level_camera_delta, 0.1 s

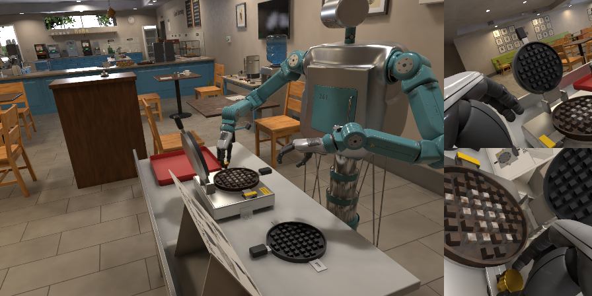R -18 545 1246, 0 100 1, -48 1 -88, 19, tips 16 23 125, 15 71 125, 7 44 71. L 209 433 971, -43 81 40, 90 42 13, 56, tips 15 -11 125, 21 -82 126, 4 -83 125. Base. Camera 652, -2 35 93, 100 6 0

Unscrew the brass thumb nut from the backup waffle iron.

R499500500500550500501t500500500i500500500m500500502 L500500500500500500501t500500500i500500500m500500500 B500500500
